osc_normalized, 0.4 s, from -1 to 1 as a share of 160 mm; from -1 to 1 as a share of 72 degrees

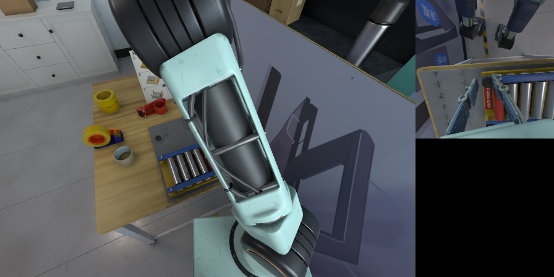R 325 36 83, 0 -1 -100, -51 86 -1, 37. Camera -7 131 735, 59 -3 -80, -6 -100 0

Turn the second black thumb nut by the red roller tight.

[0.002, 0.010, 0.000, 0.002, 0.017, 0.674, 0.47]
